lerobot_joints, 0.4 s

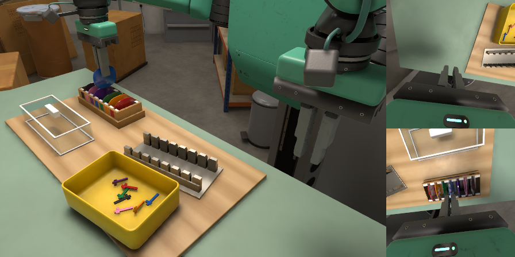R joints 102 49 -88 113 -78 95 -126, 518 -203 984, 0 4 -100, 19 -98 -4, 4. L joints 121 69 -98 123 111 -102 66, 435 336 1036, -1 1 -100, 20 -98 -1, 12. Torso joints 524. Camera 732 488 1267, -48 -68 -56, -82 58 0
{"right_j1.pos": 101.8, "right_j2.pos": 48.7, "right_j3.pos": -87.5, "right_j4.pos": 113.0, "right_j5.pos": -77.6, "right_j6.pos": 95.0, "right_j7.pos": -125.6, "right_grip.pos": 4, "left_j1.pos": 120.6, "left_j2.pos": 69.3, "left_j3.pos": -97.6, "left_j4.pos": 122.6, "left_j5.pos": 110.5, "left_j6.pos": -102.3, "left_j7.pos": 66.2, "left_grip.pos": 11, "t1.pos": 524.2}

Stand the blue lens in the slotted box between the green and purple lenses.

{"right_j1.pos": 98.7, "right_j2.pos": 49.0, "right_j3.pos": -90.3, "right_j4.pos": 114.3, "right_j5.pos": -81.2, "right_j6.pos": 91.3, "right_j7.pos": -125.7, "right_grip.pos": 0, "left_j1.pos": 120.7, "left_j2.pos": 69.3, "left_j3.pos": -97.6, "left_j4.pos": 122.6, "left_j5.pos": 110.6, "left_j6.pos": -102.4, "left_j7.pos": 66.2, "left_grip.pos": 11, "t1.pos": 523.6}
